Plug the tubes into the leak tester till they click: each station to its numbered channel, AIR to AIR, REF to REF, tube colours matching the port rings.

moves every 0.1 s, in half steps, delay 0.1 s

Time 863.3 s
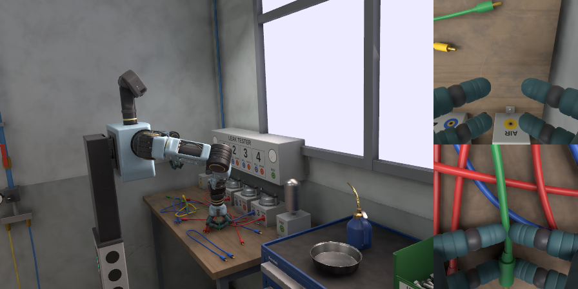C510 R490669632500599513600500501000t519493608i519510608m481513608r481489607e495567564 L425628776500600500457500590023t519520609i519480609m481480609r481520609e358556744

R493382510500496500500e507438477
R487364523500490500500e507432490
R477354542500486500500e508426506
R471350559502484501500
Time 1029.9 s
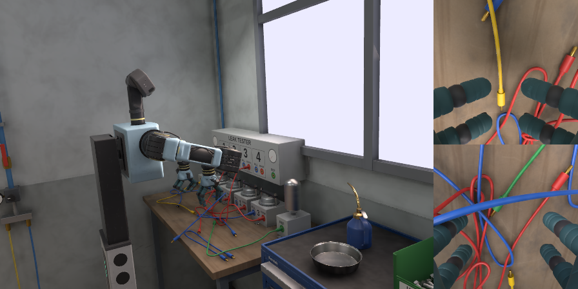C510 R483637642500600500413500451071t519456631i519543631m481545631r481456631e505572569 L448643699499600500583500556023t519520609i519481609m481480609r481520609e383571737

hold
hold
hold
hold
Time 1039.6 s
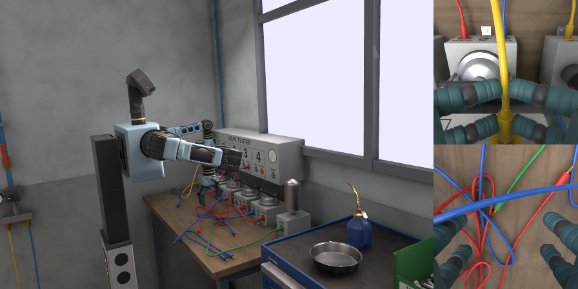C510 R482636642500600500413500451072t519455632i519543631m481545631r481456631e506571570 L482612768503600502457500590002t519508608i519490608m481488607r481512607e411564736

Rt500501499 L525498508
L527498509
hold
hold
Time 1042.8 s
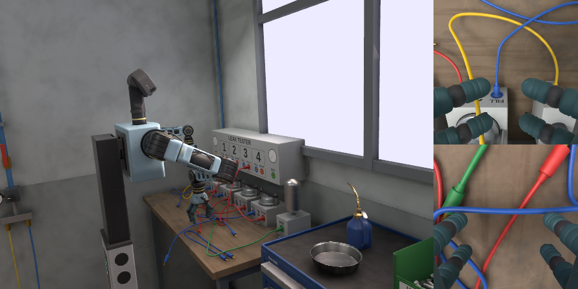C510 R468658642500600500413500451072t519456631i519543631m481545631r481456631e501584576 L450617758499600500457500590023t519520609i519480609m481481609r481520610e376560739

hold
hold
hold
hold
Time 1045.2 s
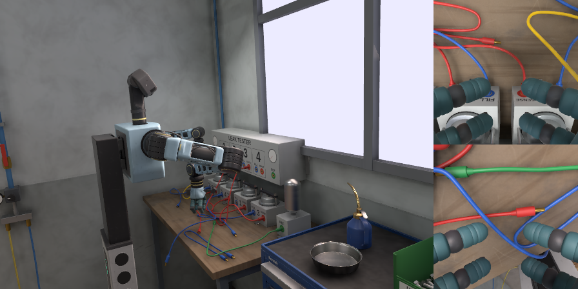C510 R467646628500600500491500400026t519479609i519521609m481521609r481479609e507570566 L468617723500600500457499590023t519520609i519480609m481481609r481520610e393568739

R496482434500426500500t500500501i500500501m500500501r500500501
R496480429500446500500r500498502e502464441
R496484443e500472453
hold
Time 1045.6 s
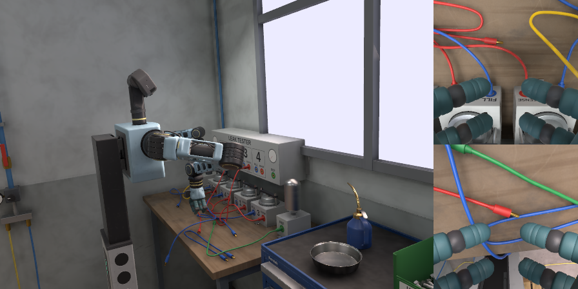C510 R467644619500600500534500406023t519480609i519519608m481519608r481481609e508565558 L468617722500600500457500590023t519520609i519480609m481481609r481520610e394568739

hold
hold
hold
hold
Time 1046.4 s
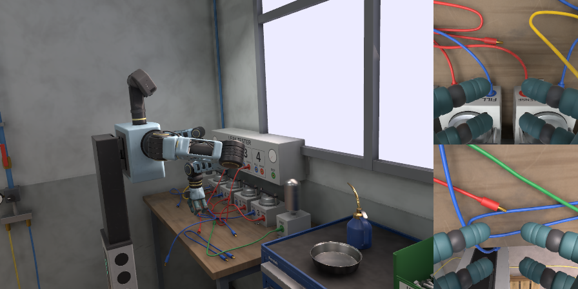C510 R467643615500600500540500408023t519480609i519520609m481520609r481480609e507562556 L468617723500600500457500590023t519520609i519480609m481481609r481520610e393568740

R493498510 B500545500
B500547500
B500541500
B500529500
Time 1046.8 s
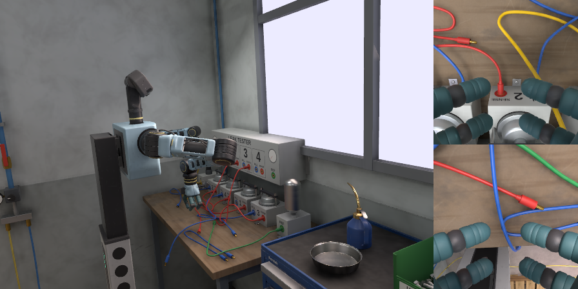C510 R459642632500600500540500408023t519480609i519520609m481520609r481480609e500563572 L460618739500600500457500590023t519520609i519480609m481481609r481520610e386568755

B500514500
hold
hold
hold
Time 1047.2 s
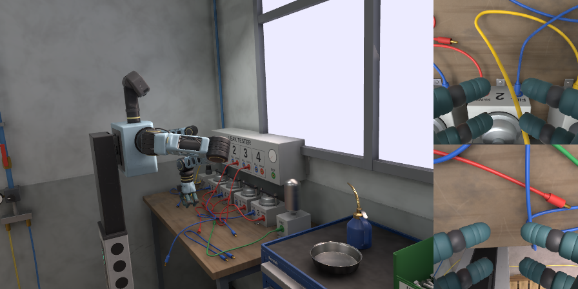C510 R456642639500600500540500408023t519480609i519520609m481520609r481480609e496562578 L457617746500600500457500590023t519520609i519480609m481481609r481520610e383568762

hold
hold
hold
hold
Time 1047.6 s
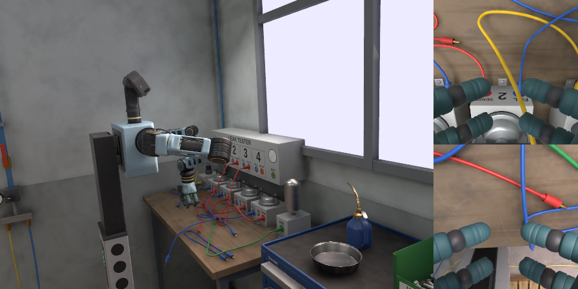C510 R456642638500600500540500408023t519480609i519520609m481520609r481480609e496562578 L457617746500600500457500590023t519520609i519480609m481481609r481520610e383568762

hold
R499524475
R497546456
R495564442
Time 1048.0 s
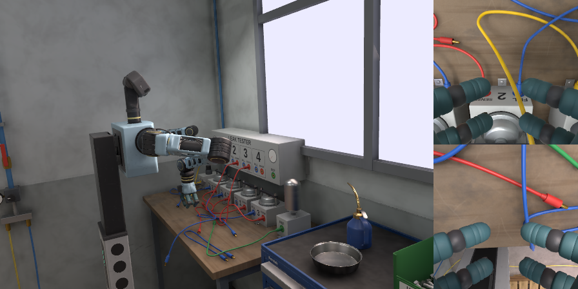C510 R456643638500600500540500408023t519480609i519520609m481520609r481480609e496563578 L457617746500600500457500590023t519520609i519480609m481481609r481520610e382568762

R496564440
R498548454
R498528472
hold
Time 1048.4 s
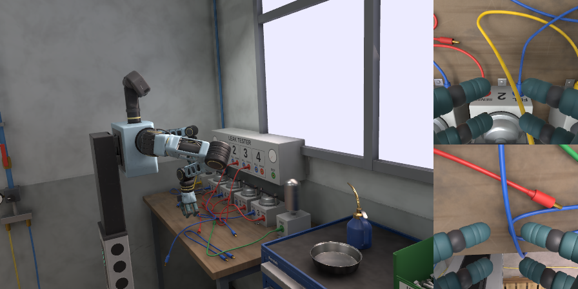C510 R455653629500600500540500408023t519480609i519520609m481520609r481480609e494566571 L457617746500600500457500590023t519520609i519480609m481481609r481520610e382568762

hold
hold
hold
R504516502500496500500
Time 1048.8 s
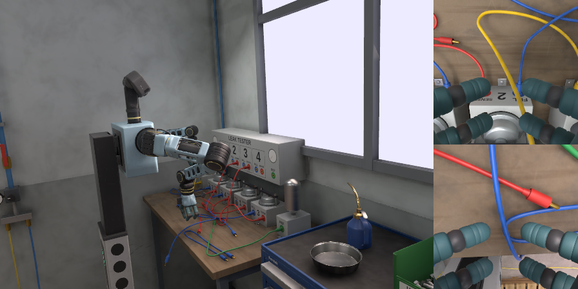C510 R455654628500600500540500408023t519480609i519520609m481520609r481480609e494567570 L457617746500600500457500590023t519520609i519480609m481481609r481520610e383568762

R506532505500492500500
R512546508500490500500
R512552508500490500500
R508552506
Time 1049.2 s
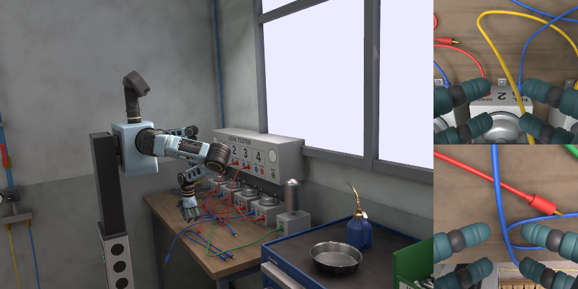C510 R456658629500600500542500409023t519480609i519520609m481520609r481480609e494568572 L457617746500600500457500590023t519520609i519480609m481481609r481520610e383568762

R504550502
R500544500502498501500
R499534497
R498522499
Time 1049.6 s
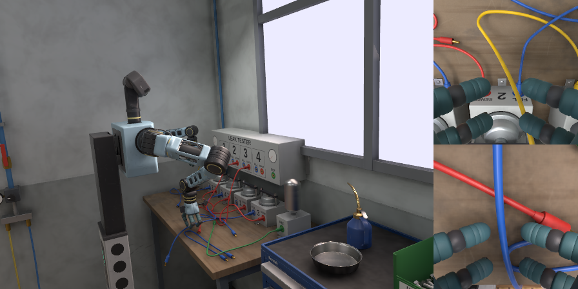C510 R458666630500600500545500411023t519480609i519520609m481520609r481480609e493572575 L457617746500600500457500590023t519520609i519480609m481481609r481520610e383568762

hold
hold
Rt500505500i500495500m500495500r500505500
R499500497
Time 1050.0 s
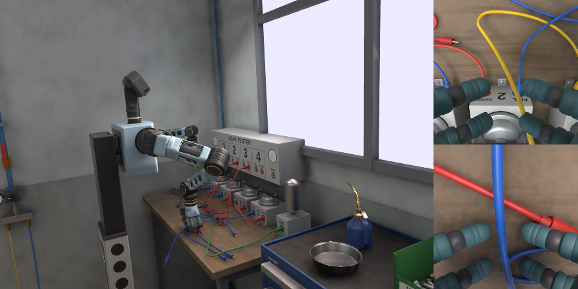C510 R457669630499600500545500411023t519480609i519519609m481520609r481480609e493573575 L457617746500600500457500590023t519520609i519480609m481481609r481520610e383568762

Rt500505500m500495500r500505500
Rt500505500i500495500m500495500r500505500
Rt500505500i500495500m500495500r500505500
Rt500505500m500495500r500505500
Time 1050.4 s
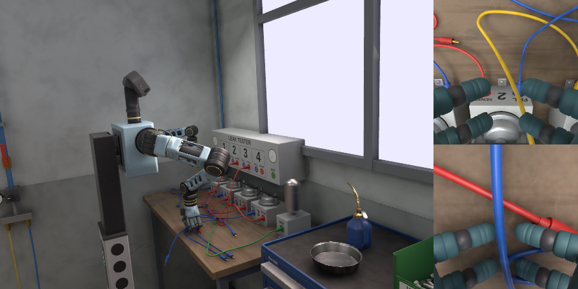C510 R458669630499600500545500411012t519486609i519514609m481514609r481486609e493573575 L457617746500600500457500590023t519520609i519480609m481481609r481520610e383568762

Rt500505500i500495500m500495500r500505500
Rt500505500i500495501m500495500r500505500
Rt500505500m500495500r500505500
Rt500505500i500495500m500495500r500505500
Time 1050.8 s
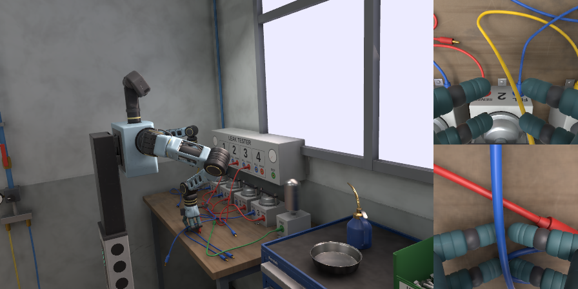C510 R458669630499600500545500411000t519493609i519509609m481509609r481492609e493573575 L457617746500600500457500590023t519520609i519480609m481481609r481520610e383568762

Rt500505500i500495500m500495500r500505500
Rt500505499i500494499m500499499r500506499
Ri500493499r500501499
Rt500503497i500496496m500497497r500503497
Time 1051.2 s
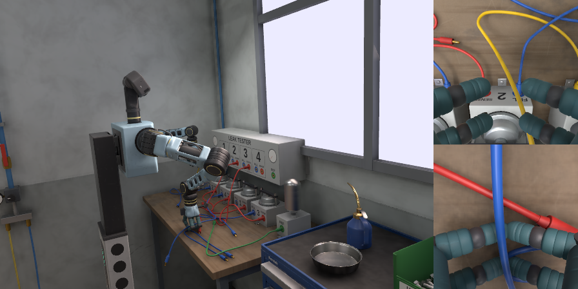C510 R457668630499600500545501411000t519496611i519507612m481508611r481494611e493573575 L457617746500600500457500590023t519520609i519480609m481481609r481520610e383568762

Rt500505496i500494494m500493496r500505496
Rt500506494i500491492m500491494r500508494
Rt500507494i500490492m500490494r500509494
Rm500491494
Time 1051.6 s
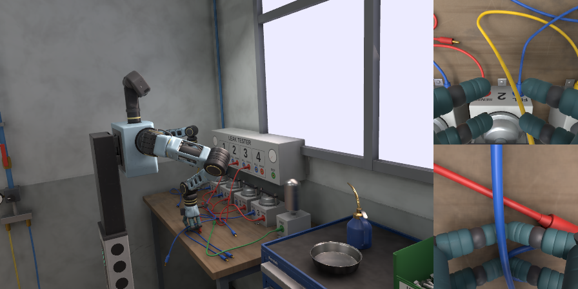C510 R457669630499600500545500411000t518496611i519507611m481507610r481494610e493573575 L457617746500600500457500590023t519520609i519480609m481481609r481520610e383568762

hold
R500494500
R503464504500508500500
R506428512500518500500
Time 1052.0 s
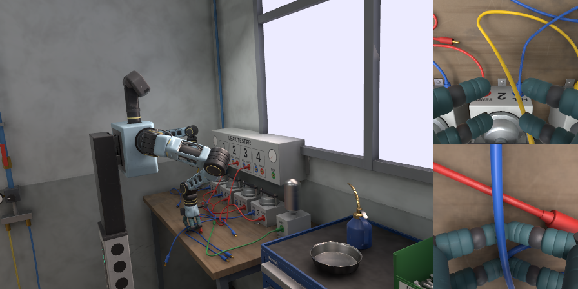C510 R458668630499600500545500411000t519496610i519507610m481507610r481495610e493573575 L457617746500600500457500590023t519520609i519480609m481481609r481520610e383568762

R511394523501536498500
R517376535500554500500r500508494
R527370546498572499500
R533370556498584499500
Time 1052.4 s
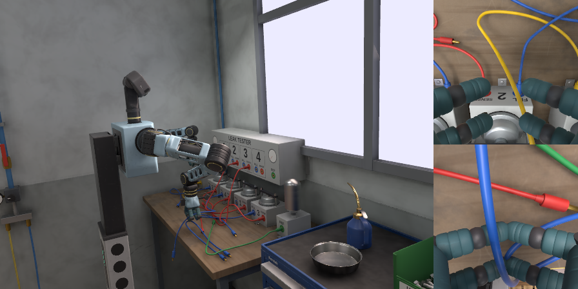C510 R459655633500600501531501405000t519496610i519507610m481506610r481495610e494568573 L457617746500600500457500590023t519520609i519480609m481481609r481520610e383568762

R536376564498592499500
R538384569500596500500
R537408575500598500500
R533442578500600500500
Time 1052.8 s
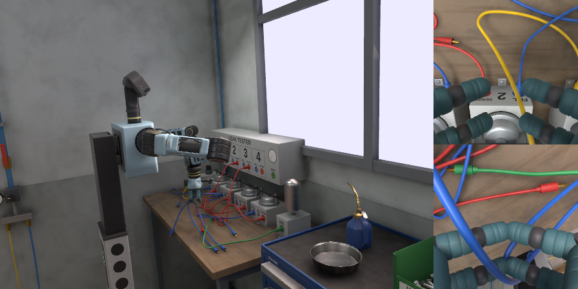C510 R465636642500600500485500401000t519496610i519507610m481506610r481495610e496561575 L457617746500600500457500590023t519520609i519480609m481481609r481520610e383568762

R520504565500600500500
R504564546501600498500
R490610526501598498500
R485632513501592498500e484576532
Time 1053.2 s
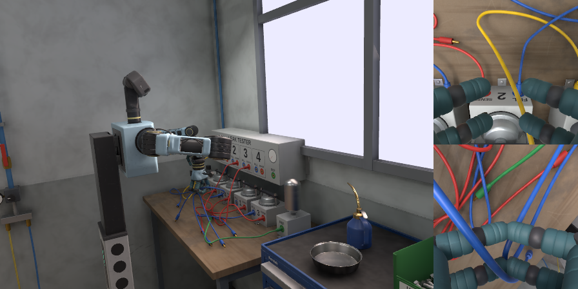C510 R469633653500600500436500423000t519496610i519507610m481506610r481495610e497562583 L457617746500600500457500590023t519520609i519480609m481481609r481520610e383568762

R481640507501582498500
R483636503501570498500
R484618501501552498500
R489596499501534498500
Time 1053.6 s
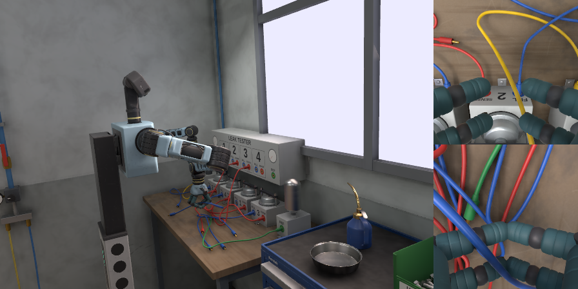C510 R467653655500600499408499460000t519496610i519507610m481506610r481495610e494574588 L457617746500600500457500590023t519520609i519480609m481481609r481520610e382568762

R492562498
R495534497
hold
hold
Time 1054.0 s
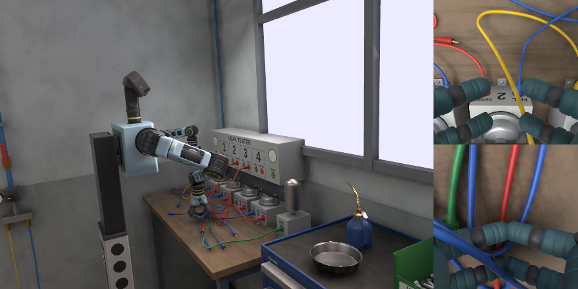C510 R466665656500600499404500474000t519496610i519507610m481506610r481495610e491581590 L457617746500600500457500590023t519520609i519480609m481481609r481520610e382568762

hold
hold
R501496498500490500500i500491493r500507494
R503494499500478500500t500498501i500499499m500500499r500499500
